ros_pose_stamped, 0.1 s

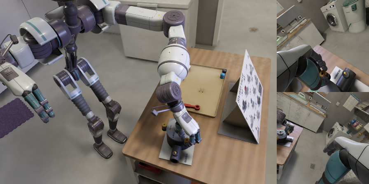R 496 -455 1294, 0 0 -100, 100 0 0, 119, tips 21 -14 152, 30 130 154, 6 130 155. L 858 -64 920, 0 2 -100, -100 8 1, 16, tips 22 -39 153, 34 -75 154, 9 -76 154. Base. Camera 1124 -569 1795, -52 49 -69, 76 64 -12
right_pose: {position: {x: 0.4957, y: -0.4547, z: 1.2937}, orientation: {x: 0.707, y: 0.707, z: 0.001, w: 0.000}}
right_gripper: {position: 0.1190}
right_thumb: {thumb_x: 0.0213, thumb_y: -0.0136, thumb_z: 0.1519}
right_index: {index_x: 0.0299, index_y: 0.1296, index_z: 0.1536}
right_middle: {middle_x: 0.0058, middle_y: 0.1303, middle_z: 0.1545}
left_pose: {position: {x: 0.8584, y: -0.0640, z: 0.9200}, orientation: {x: -0.678, y: 0.735, z: 0.009, w: 0.005}}
left_gripper: {position: 0.0161}
left_thumb: {thumb_x: 0.0223, thumb_y: -0.0388, thumb_z: 0.1530}
left_index: {index_x: 0.0341, index_y: -0.0751, index_z: 0.1543}
left_middle: {middle_x: 0.0087, middle_y: -0.0756, middle_z: 0.1543}
base: {forward: 0.0000, left: 0.0000, turn_left: 0.000}

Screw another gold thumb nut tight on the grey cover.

right_pose: {position: {x: 0.4958, y: -0.4548, z: 1.2931}, orientation: {x: 0.707, y: 0.707, z: 0.000, w: 0.000}}
left_pose: {position: {x: 0.8585, y: -0.0645, z: 0.9198}, orientation: {x: -0.536, y: 0.844, z: 0.000, w: -0.005}}
left_gripper: {position: 0.0012}
left_thumb: {thumb_x: 0.0227, thumb_y: -0.0501, thumb_z: 0.1499}
left_index: {index_x: 0.0329, index_y: -0.0694, index_z: 0.1525}
left_middle: {middle_x: 0.0084, middle_y: -0.0702, middle_z: 0.1519}
